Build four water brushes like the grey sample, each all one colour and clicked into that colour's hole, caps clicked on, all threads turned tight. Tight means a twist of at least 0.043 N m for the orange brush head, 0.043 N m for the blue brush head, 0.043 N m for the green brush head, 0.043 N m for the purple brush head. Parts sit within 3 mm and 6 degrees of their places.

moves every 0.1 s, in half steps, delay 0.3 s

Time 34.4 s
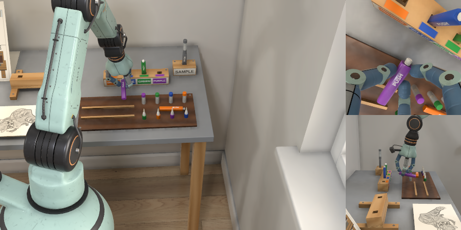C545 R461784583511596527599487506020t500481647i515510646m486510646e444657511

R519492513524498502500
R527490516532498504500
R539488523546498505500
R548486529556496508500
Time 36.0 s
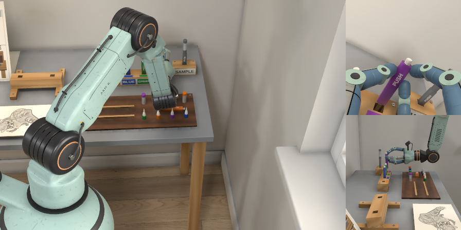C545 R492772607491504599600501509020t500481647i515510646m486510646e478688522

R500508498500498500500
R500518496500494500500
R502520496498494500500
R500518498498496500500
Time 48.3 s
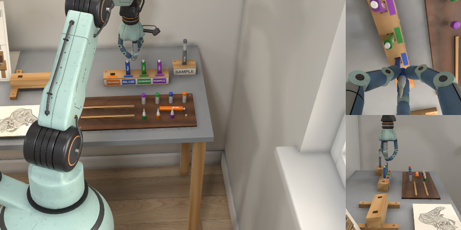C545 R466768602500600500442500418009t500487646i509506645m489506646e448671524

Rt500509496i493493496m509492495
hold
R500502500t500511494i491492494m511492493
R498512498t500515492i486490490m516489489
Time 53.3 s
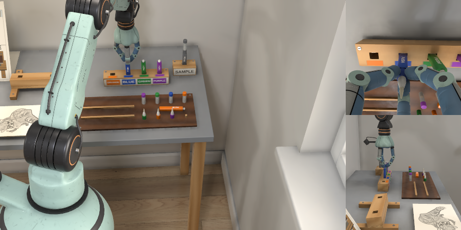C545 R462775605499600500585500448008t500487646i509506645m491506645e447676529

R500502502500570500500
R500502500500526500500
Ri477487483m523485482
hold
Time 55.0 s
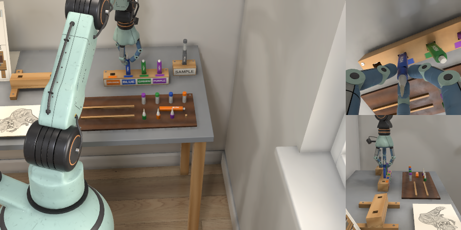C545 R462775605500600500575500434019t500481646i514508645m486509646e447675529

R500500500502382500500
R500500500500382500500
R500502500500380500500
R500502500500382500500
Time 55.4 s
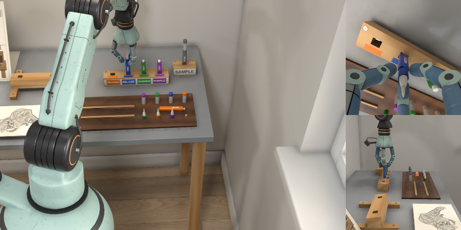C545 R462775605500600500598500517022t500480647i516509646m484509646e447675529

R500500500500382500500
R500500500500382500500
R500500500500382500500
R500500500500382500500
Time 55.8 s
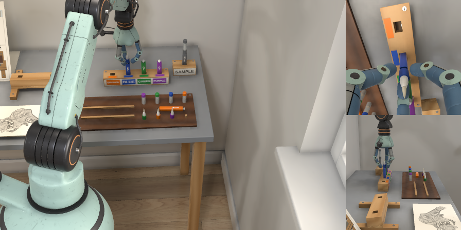C545 R462776605500600500548500588023t500480647i517510646m484509646e447675529

R500500500500382500500
R500500500500382500500
R500500500500382500500
R500500500500382500500
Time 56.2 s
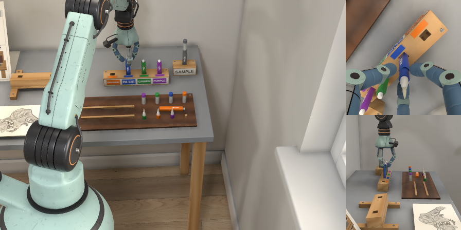C545 R462775605500600500462500592023t500480647i517510646m484509646e447675529

R500500500500382500500
R500500500502382500500
R500500500502382500500
R500500498500382500500
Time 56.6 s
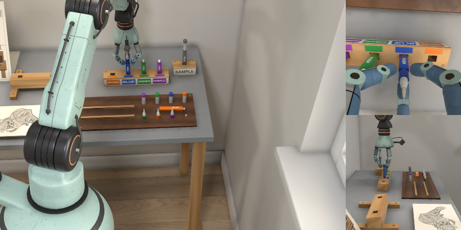C545 R462775605500600500404500528023t500480647i517510646m484509646e447676529

R500500500500382500500
R500500500500392500500
R500500500500432500500
R500500500500474500500
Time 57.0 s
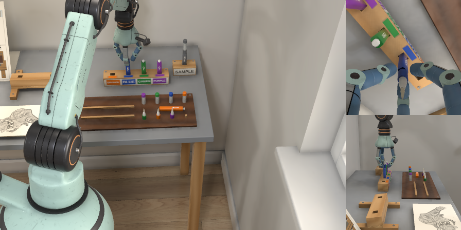C545 R462775605500600500418500443023t500480647i517510646m484509646e447675529

hold
hold
Rt500505500i496498500m503498500
hold
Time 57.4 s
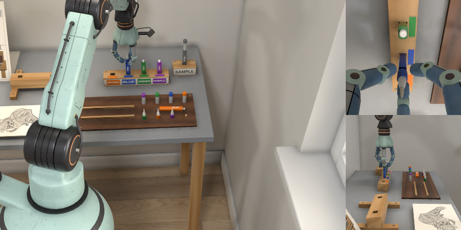C545 R462775605500600500458500409023t500480647i517510646m484509646e447676529

Rt500505500i496498500m504498500
Rt500505500i496497500m504498500
Rt500501500i496497500m504498500
Ri496497500m499500500
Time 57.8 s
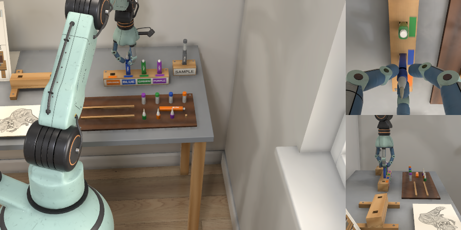C545 R462775605500600500458500409016t500484647i514508647m486508646e447676529

Rt500502499i499500499m501499499
R500502500t500508497i494497496m507496496
Rt500512495i489494493m513493493
hold
R500500500500508500500m512492493
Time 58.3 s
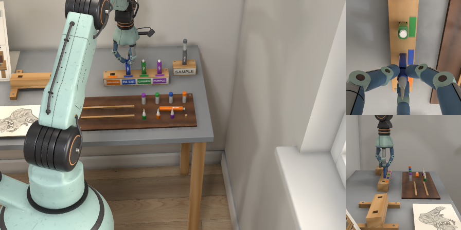C545 R462775605500600500458500409012t500486647i511506647m487507647e447675529

R500500500500550500500
R500502500500594500500
R500502500500614500500i488494494m512491493
R500502500500618500500t500511495i487494493m514490492
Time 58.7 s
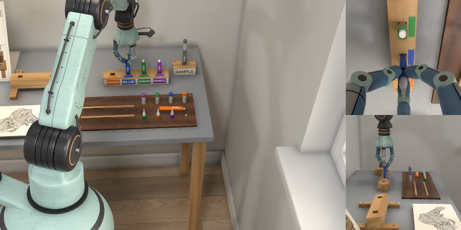C545 R462776605500600500451500413009t500488647i510506646m488508646e447676529

R500502500500618500500t500512494i485493492m515489491
R500502500498618500500t500512493i484492491m516489490
R500502500498620500500
R500502500498618500500i485493491
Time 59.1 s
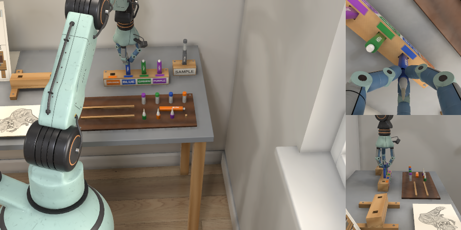C545 R462776605500600501402500479009t500488646i510506646m489507646e447675529

R502500500500618500500
R502500500500618500500
R502502500500618500500
R500502500498618500500
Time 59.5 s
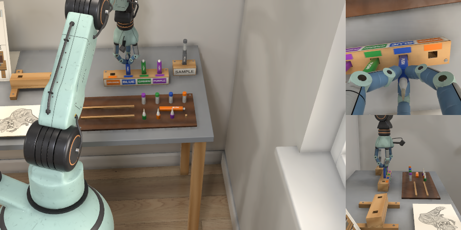C545 R462776605500600500422500563009t500489646i510505646m489507646e447676529

R500500500498618500500
R500502500500620500500
R502502498500618500500
R502500498500616500500
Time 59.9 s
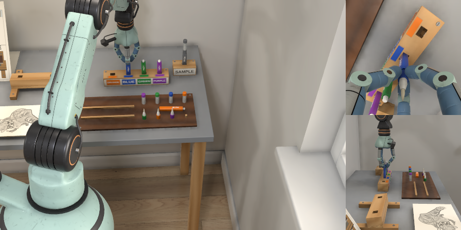C545 R462776605500600500500500600009t500489646i510505646m489507646e447676529

R502502500500618500500t500512494i484494491m516488490
R500502500498620500500
R500500498498620500500
R500500498500618500500
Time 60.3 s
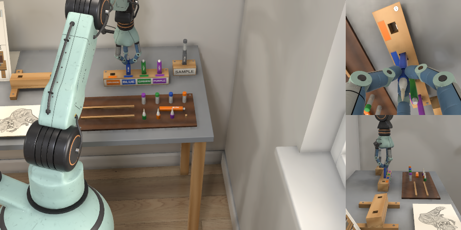C545 R462776605500600500578500563009t500488646i510505646m489507646e447676529

R500502498500618500500
R500502500500618500500
R500502500498618500500
R500500500498618500500
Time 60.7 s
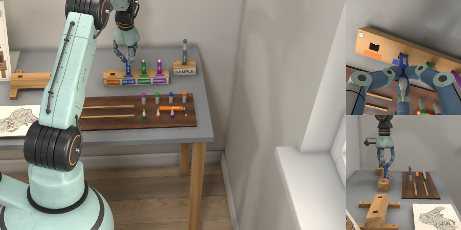C545 R462776605500600500598500479009t500488646i510506646m488507646e447676529

R500502500500620500500
R500502500500612498500
R500500498500568500500
R500502500500524500500
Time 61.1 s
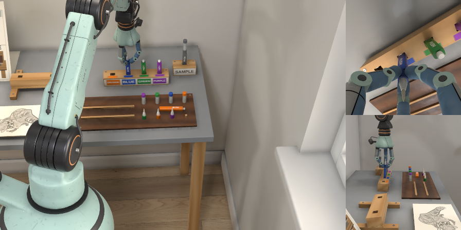C545 R462776605499600500544500410009t500488646i510506646m488507646e447676529

R500502500t500510495i486496493m514490491
Rt500509496i488497494m512491492
Rt500507497i490497495m510493494
R500500500t500503499i497499498m504498498
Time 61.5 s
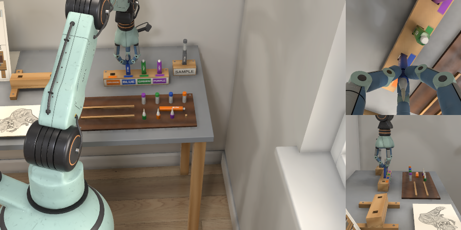C545 R462776605500600501504501400009t500488646i510506646m488507646e447675528

Rt500499500i501500500m499501500
R500498500t500497500i503501500m498502500
R500498500500492500500t500496500i504502500m496502500
R500498500500452500500
R500500500500406500500t500498500m499501500
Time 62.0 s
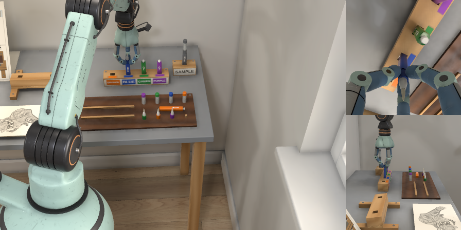C545 R462776605500600500504500400012t500487647i511506646m487508647e447675528

R500500500500386500500t500498499i502501500
R500500500500382500500t500498500
R500500500500382500500
R500500500502382500500
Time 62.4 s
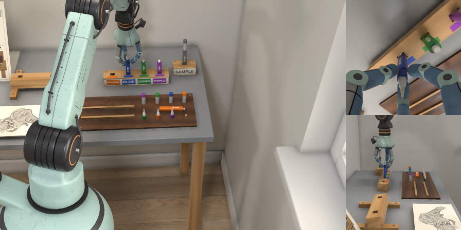C545 R462776605500600500550500413019t500483647i514508646m484509647e447675528

R500500500502382502500i501501501
R500500500500382500500
R500500500500382500500
R500500500500382500500
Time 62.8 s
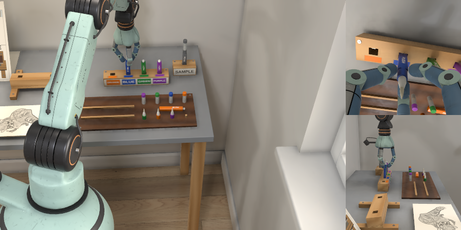C545 R462776605500600500599500483020t500481647i515509646m484510646e447675529

R500500500500382500500
R500500500500382500500
R500500500500382500500
R500500500500382500500
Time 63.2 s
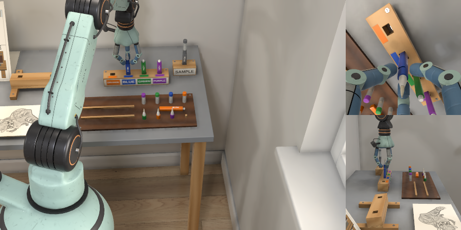C545 R462776605500600500575500567021t500481647i516509647m484510646e447675529

R500500500500382502500
R500502500500382502500
R500502500502382500500
R500500500502382500500
